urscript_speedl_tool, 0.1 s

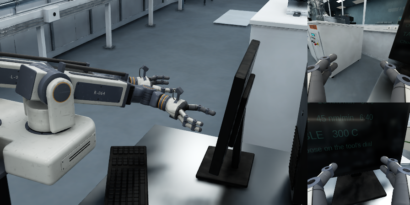R 187 640 1290, 86 17 -48, -48 0 -88, 103, tips 0 -61 145, 12 60 147, -12 60 147. L 73 637 1604, 96 12 25, 25 -1 -97, 103, tips 0 60 145, 12 -59 147, -12 -59 147. Camera 820, 0 41 91, 100 -1 0

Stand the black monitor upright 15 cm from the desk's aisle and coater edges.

speedl(in_tool([-0.085, -0.001, 0.014, 0.00, 0.00, 0.00]), a=5) # right
rq_move(47) # right
set_thumb([0.000, 0.000, 0.000]) # right
set_index([0.000, 0.000, 0.000]) # right
set_middle([0.000, 0.000, 0.000]) # right
speedl(in_tool([-0.089, -0.005, 0.011, 0.00, 0.00, 0.00]), a=5) # left
rq_move(47) # left
set_thumb([0.000, 0.000, 0.000]) # left
set_index([0.000, 0.000, 0.000]) # left
set_middle([0.000, 0.000, 0.000]) # left
